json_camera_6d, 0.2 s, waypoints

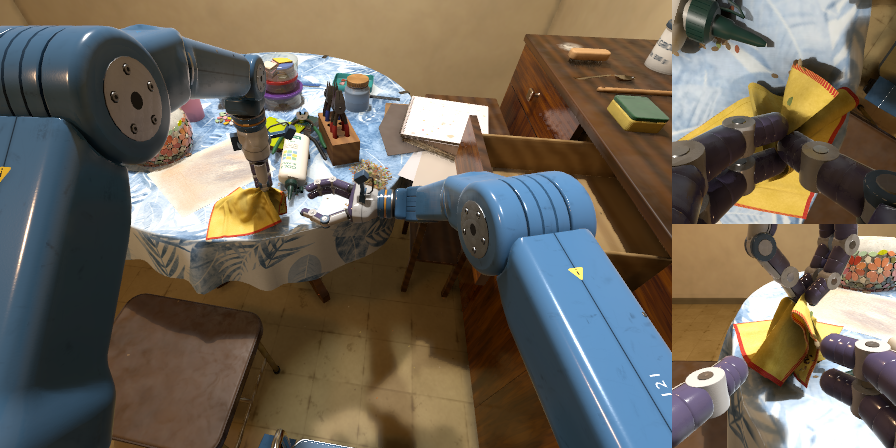R -54 -48 691, -97 -4 22, 17 -77 61, 42, tips 0 -30 145, 12 29 147, -12 29 147. L -158 -87 700, 0 66 75, 30 72 -63, 0, tips 0 5 143, 12 -6 145, -12 -6 145. Head 9 47. Camera 1320, 0 -67 -74
{"right": {"position": [-0.054, -0.048, 0.691], "rotation": [-0.146, -0.633, -0.761, 0.169, -0.773, 0.611], "gripper": 0.042, "thumb": [0.000, -0.030, 0.145], "index": [0.012, 0.029, 0.147], "middle": [-0.012, 0.029, 0.147]}, "left": {"position": [-0.158, -0.087, 0.700], "rotation": [0.955, -0.222, 0.198, 0.297, 0.716, -0.632], "gripper": 0.000, "thumb": [0.000, 0.005, 0.143], "index": [0.012, -0.006, 0.145], "middle": [-0.012, -0.006, 0.145]}, "head": [0.150, 0.819]}

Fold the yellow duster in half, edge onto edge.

{"right": {"position": [-0.064, -0.053, 0.695], "rotation": [-0.163, -0.510, -0.844, 0.150, -0.859, 0.490], "gripper": 0.037, "thumb": [0.000, -0.028, 0.145], "index": [0.012, 0.027, 0.146], "middle": [-0.012, 0.027, 0.146]}, "left": {"position": [-0.158, -0.087, 0.700], "rotation": [0.955, -0.222, 0.198, 0.298, 0.716, -0.632], "gripper": 0.000, "thumb": [0.000, -0.004, 0.139], "index": [0.012, 0.002, 0.142], "middle": [-0.012, 0.002, 0.142]}, "head": [0.148, 0.820]}
